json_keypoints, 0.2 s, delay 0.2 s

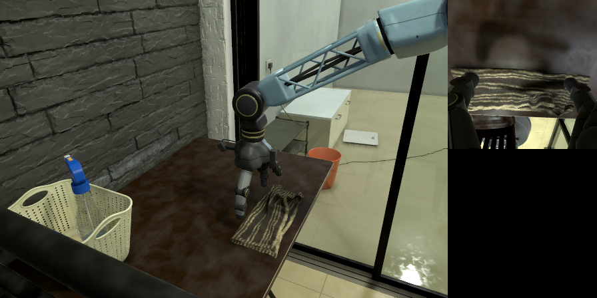R 958 -135 784, 1 -1 -100, 2 -100 1, 142, tips 0 -84 176, 30 125 157, 0 82 178, -30 125 157. Camera 632 565 1299, 46 -78 -43, -87 -49 -5
{"arm": {"points": [957.3, -134.1, 904.2, 956.5, -53.6, 783.7, 959.4, -216.0, 784.7], "thumb": [0.0, -84.2, 176.0], "index": [30.3, 124.7, 156.7], "middle": [0.0, 81.6, 178.3], "ring": [-30.3, 124.7, 156.9]}}

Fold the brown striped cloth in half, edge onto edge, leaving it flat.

{"arm": {"points": [950.0, -134.2, 882.2, 949.3, -53.8, 761.6, 952.2, -216.3, 762.8], "thumb": [0.0, -84.0, 176.1], "index": [30.3, 125.1, 156.6], "middle": [0.0, 81.5, 178.4], "ring": [-30.3, 125.0, 156.6]}}
